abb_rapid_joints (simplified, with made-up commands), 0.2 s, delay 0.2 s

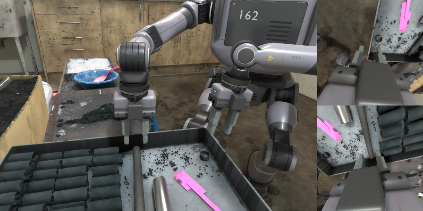R joints 69 19 -60 52 61 -95 -7, 583 -215 85, -1 0 -100, 56 -83 0, 36. L joints 74 7 -86 86 70 -84 118, 436 -34 88, 10 -11 -99, 63 -76 15, 39. Torso joints 75. Camera 967 38 402, -80 -40 -44, -46 89 3
T_ROB_R: MoveAbsJ [68.9,18.8,-60.4,52.5,60.8,-94.9,-6.7], v10, fine, tool0;
T_ROB_R: g_MoveTo 36.1;
T_ROB_L: MoveAbsJ [74.1,6.9,-85.8,85.6,70.0,-83.6,117.6], v10, fine, tool0;
T_ROB_L: g_MoveTo 39.1;
Set_torso [75.0];

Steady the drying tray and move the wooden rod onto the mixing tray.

T_ROB_R: MoveAbsJ [66.5,17.7,-60.9,50.1,59.6,-91.5,-7.7], v100, fine, tool0;
T_ROB_L: MoveAbsJ [70.7,5.3,-87.7,81.4,67.0,-80.1,115.9], v150, fine, tool0;
